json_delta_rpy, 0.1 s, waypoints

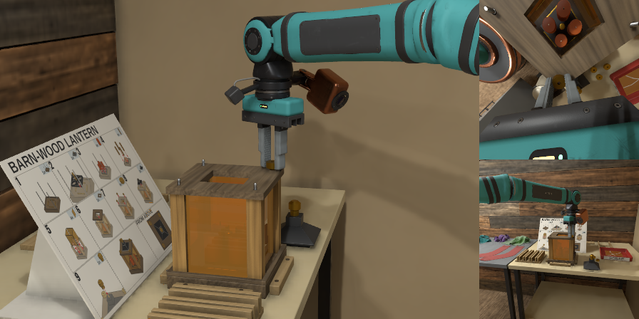R 617 -300 204, 0 0 -100, 95 -31 0, 23. Camera 160 847 518, 40 -88 -24, -91 -41 -2

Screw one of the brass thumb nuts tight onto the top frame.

{"arm": {"position": {"x": 0.0, "y": -0.6, "z": -0.2}, "rotation": {"roll": 0.0, "pitch": 0.0, "yaw": 0.7}, "grip": 0.35}}
